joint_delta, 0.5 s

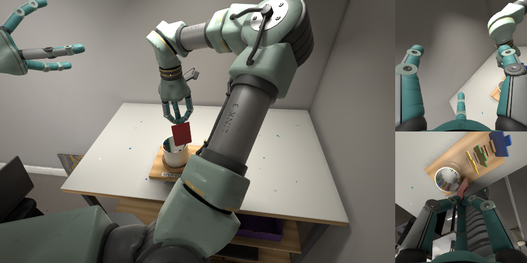R joints -40 141 44 103 -82 89 10, 468 -264 261, 0 -1 -100, -99 -13 0, 0, tips 0 -9 146, 6 5 145, -6 5 145. L joints 98 34 -55 124 -141 65 -57, 487 -26 526, 61 -79 -7, -79 -61 -3, 142, tips 0 82 147, 71 -41 147, -71 -41 147. Torso joints 380. Camera -64 -255 672, 74 -9 -66, -18 -98 -6

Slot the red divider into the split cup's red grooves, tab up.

R448535561501490489817505t500516491i484489488m516489488 L499500500501499500501500 T501
